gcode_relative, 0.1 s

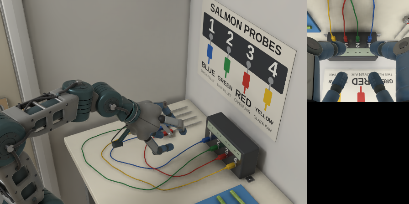R 595 -80 1050, 72 -6 -69, 55 66 51, 61, tips 0 -39 157, 40 0 158, 0 40 158, -40 0 158. Camera 69 -826 1826, 43 68 -59, 85 -53 0

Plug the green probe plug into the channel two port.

M2
